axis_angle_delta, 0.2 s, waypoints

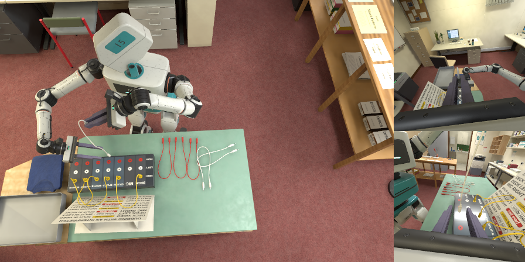R 491 -98 180, -19 87 -46, 98 20 -3, 43. L 471 -13 577, 32 -80 -50, -93 -37 0, 11. Base. Camera 779 458 1507, -37 -6 -93, -21 98 2

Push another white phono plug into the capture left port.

right position: 0.1 0.3 -0.3; rotation: -0.15 0.00 -0.99 0.5
left position: 0.0 0.0 0.0; rotation: -0.84 -0.01 -0.54 0.1; gripper: 0.0
base: 0.0 0.0 0.0
